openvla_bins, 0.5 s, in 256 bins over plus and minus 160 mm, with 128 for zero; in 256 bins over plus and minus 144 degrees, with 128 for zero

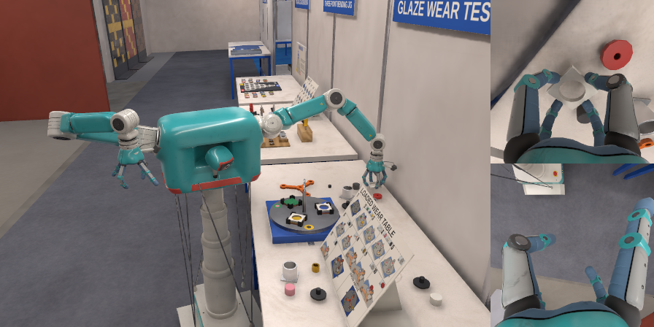R -376 62 1361, 4 92 39, -47 36 -81, 65, tips 0 -39 120, 95 0 110, 0 39 120, -95 0 110. L 623 98 1935, 3 92 39, 7 38 -92, 51, tips 0 33 123, 33 0 122, 0 -32 122, -32 0 122. Base. Camera 897, -4 -92 -38

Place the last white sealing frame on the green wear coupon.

128 128 128 128 128 128 132 128 128 128 128 128 128 128 128 128 128 128 128 61 111 58 128 128 128 73 128 128 128 128 128 128 128 128 128 128 128 128 128 128 128
